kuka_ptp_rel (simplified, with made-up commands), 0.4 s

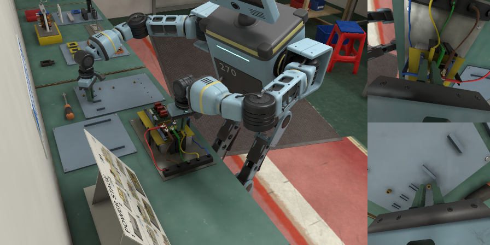R joints 104 61 -98 64 93 -72 -128, 531 -545 17, -1 0 -100, 75 66 0, 18. L joints 114 16 -99 107 -91 74 -15, 403 -15 97, -3 -12 -99, 96 -28 0, 8. Torso joints 430. Base. Camera 1088 751 911, -53 -59 -61, -76 65 3

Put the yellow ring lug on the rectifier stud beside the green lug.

R: PTP_REL {A1 -0.07, A2 -0.04, A3 0.00, A4 -0.17, A5 0.05, A6 0.06, A7 -0.14}
L: PTP_REL {A1 0.74, A2 -3.64, A3 -1.95, A4 -2.02, A5 -0.63, A6 3.13, A7 1.59}
L: GRIP(0.0)
